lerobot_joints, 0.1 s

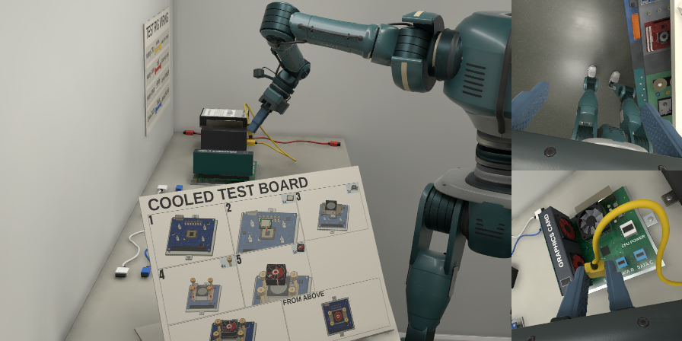R joints 120 70 91 101 114 81 79, -44 -685 139, 38 -42 -82, -92 -28 -29, 21. L joints 127 45 -103 120 -61 89 -108, 350 155 353, 0 0 -100, 0 -100 0, 110. Torso joints 491. Base. Camera 1650 239 678, -83 -45 -33, -48 88 3
{"right_j1.pos": 119.8, "right_j2.pos": 69.7, "right_j3.pos": 91.1, "right_j4.pos": 100.5, "right_j5.pos": 114.5, "right_j6.pos": 80.7, "right_j7.pos": 78.5, "right_grip.pos": 19, "left_j1.pos": 127.4, "left_j2.pos": 45.0, "left_j3.pos": -103.3, "left_j4.pos": 119.8, "left_j5.pos": -60.7, "left_j6.pos": 89.4, "left_j7.pos": -108.3, "left_grip.pos": 100, "t1.pos": 491.2, "forward.pos": 0.0, "left.pos": 0.0, "turn_left.pos": 0.0}

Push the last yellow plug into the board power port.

{"right_j1.pos": 120.6, "right_j2.pos": 73.4, "right_j3.pos": 94.3, "right_j4.pos": 94.6, "right_j5.pos": 122.6, "right_j6.pos": 74.8, "right_j7.pos": 65.9, "right_grip.pos": 0, "left_j1.pos": 127.4, "left_j2.pos": 44.9, "left_j3.pos": -103.3, "left_j4.pos": 119.8, "left_j5.pos": -60.7, "left_j6.pos": 89.4, "left_j7.pos": -108.3, "left_grip.pos": 100, "t1.pos": 491.2, "forward.pos": 0.0, "left.pos": -0.1, "turn_left.pos": 0.0}
